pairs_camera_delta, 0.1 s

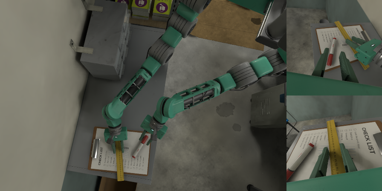R -129 300 945, 7 92 38, -100 9 -3, 33. L 4 228 880, -41 74 54, -84 -53 10, 32. Base. Camera 2102, 1 -20 -98

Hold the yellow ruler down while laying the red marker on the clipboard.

R: position x=+1 y=+0 z=+1 rotation rx=+0.1 ry=+0.0 rz=+0.0 grip=-6 | L: position x=+13 y=-21 z=-3 rotation rx=+0.0 ry=+0.2 rz=-0.2 | base forward=+0 left=+0 turn_left=+0.0
